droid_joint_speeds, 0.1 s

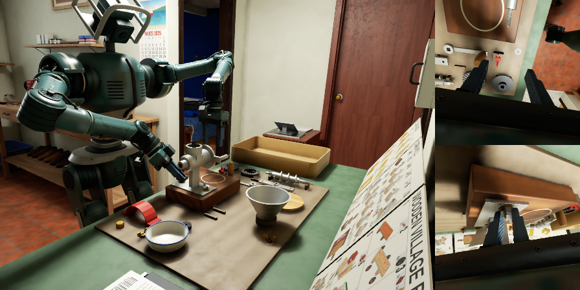R joints 80 38 -113 126 -159 57 -99, 424 -46 80, 57 37 -73, -54 84 0, 15. L joints 109 37 -116 110 -80 73 -28, 421 143 164, 0 0 -100, -99 11 0, 62. Torso joints 467. Base. Camera 1022 -749 450, -53 81 -27, 83 55 3

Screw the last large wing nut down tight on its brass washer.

[-0.24, -0.31, 0.22, 0.00, -0.08, 0.91, 0.64, 1.00, 0.00, 0.00, 0.00, 0.00, 0.00, 0.00, 0.00, 0.43, 0.000, 0.000, 0.000, 0.00]
